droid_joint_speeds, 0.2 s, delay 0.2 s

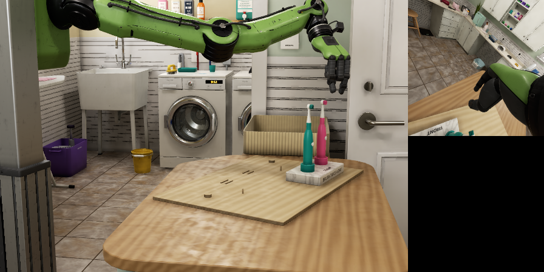R joints 44 63 48 -109 86, 327 -749 1127, -3 -4 -100, -75 -66 5, 14, tips 15 26 124, 15 67 126, 6 44 74, -10 40 66. Torso joints 798. Base. Camera -1165 -1051 1292, 89 41 -19, 41 -91 -1

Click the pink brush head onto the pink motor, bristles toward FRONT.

[-0.16, -0.22, 0.52, -0.02, 0.64, 0.76, 0.000, 0.000, 0.000, 0.000, 0.000, 0.000, 0.000, 0.000, 0.000, 0.000, 0.000, 0.000, 0.000, 0.000, 0.000, 0.00]
